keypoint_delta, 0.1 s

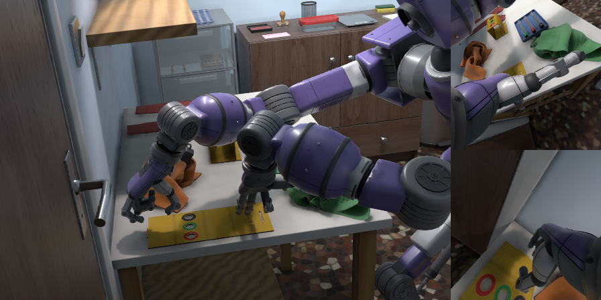R -202 619 989, 13 99 3, -97 14 -19, 29, tips 16 17 107, 16 78 108, 6 43 74, -10 40 66. L 37 608 912, 10 94 -32, 27 -34 -90, 63, tips 123 -19 41, 21 -42 64, 3 -152 104, -18 -145 97. Base. Camera 1432, -4 43 90, 100 8 0

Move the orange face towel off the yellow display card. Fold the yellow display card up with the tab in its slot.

R500500500t500500500i500500500m500500500r500500500 L501517496500500495497503503i500500500m501496495r500501500 B500500500
